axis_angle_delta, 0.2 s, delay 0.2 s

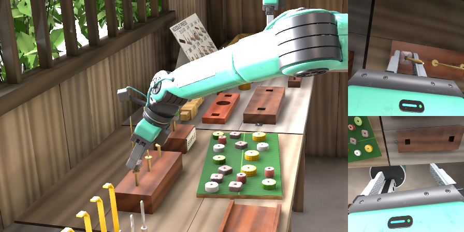R 472 -381 310, 0 0 -100, 0 -100 0, 110. L 792 235 117, 49 -6 -87, -12 -99 0, 30. Camera 476 1330 608, 18 -93 -32, -98 -17 -6

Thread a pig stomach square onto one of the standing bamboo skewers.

right position: 0.0 0.0 0.0
left position: -0.1 0.1 -1.0; rotation: 0.09 0.06 0.99 0.1; gripper: 2.8
